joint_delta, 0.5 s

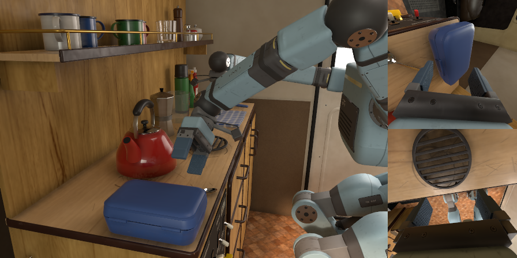R joints 97 6 -84 79 -84 98 -106, 593 69 948, 0 0 -100, 0 -100 0, 94. L joints -39 136 22 107 78 -83 30, 579 524 919, 12 72 -68, 25 64 72, 75. Torso joints 97. Camera 381 1182 1212, 25 -92 -29, -96 -27 0

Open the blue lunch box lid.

L444490540423568438431519 T499
